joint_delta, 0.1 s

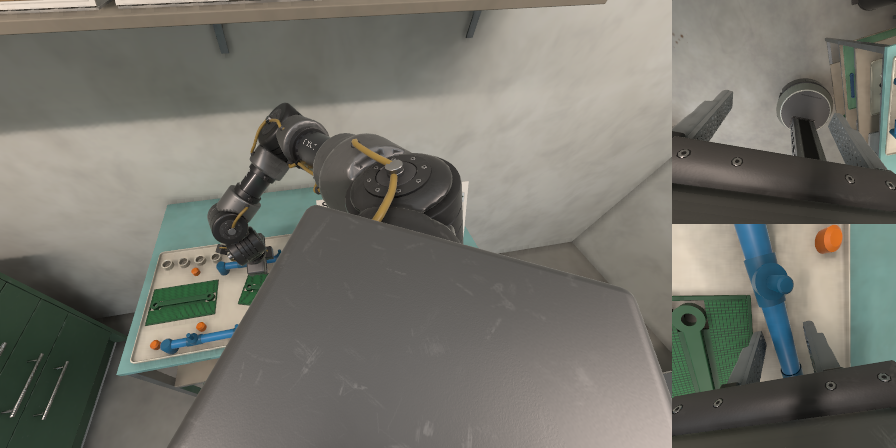R joints 70 44 -115 100 -63 -41 118, 443 -408 33, 19 -32 -93, 46 -81 37, 44. L joints 125 38 -126 101 -73 24 148, 529 331 391, 0 0 -100, 0 -100 0, 110. Torso joints 929. Base. Head -70 51. Camera 76 -72 759, 22 -59 -78, -94 -34 0

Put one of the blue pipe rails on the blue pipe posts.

R500501500499502500498460 L500499500500500500501500 B500500500 E500500
